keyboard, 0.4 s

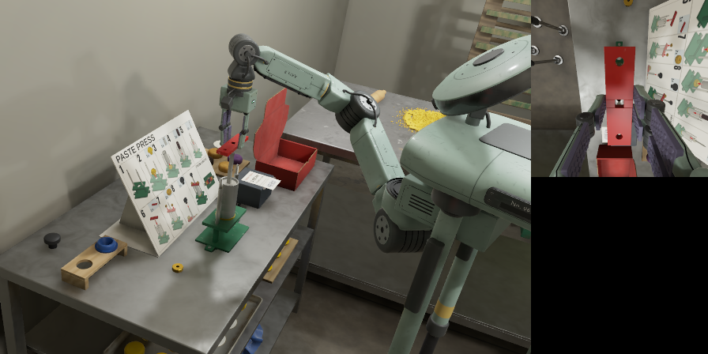R -12 561 1262, 0 100 0, -93 0 37, 34. Base. Camera 1654, 6 46 88, 99 -13 0

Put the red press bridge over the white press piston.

> f12 x10
